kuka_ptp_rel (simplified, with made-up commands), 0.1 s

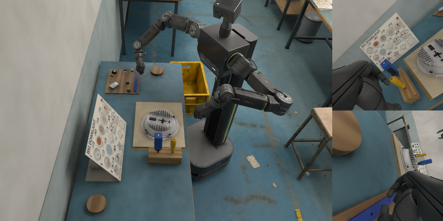R joints 17 80 -56 78 151 -52 -150, 393 -446 29, 45 10 -89, -6 100 8, 7, tips 14 25 90, 15 54 92, 5 36 62, -9 33 56, -19 34 49. L joints 131 93 -117 127 90 -66 11, 419 327 322, 0 0 -100, -91 42 0, 25, tips 13 -13 105, 13 -65 105, 5 -36 63, -8 -34 55, -18 -33 50. Torso joints 788. Base. Camera 1116 1035 1410, -38 -56 -74, -86 51 5

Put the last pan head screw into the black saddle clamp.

R: PTP_REL {A1 -0.47, A2 -0.58, A3 0.32, A4 -2.02, A5 0.68, A6 -0.76, A7 -0.66}
R: GRIP(7.2)
L: GRIP(25.5)
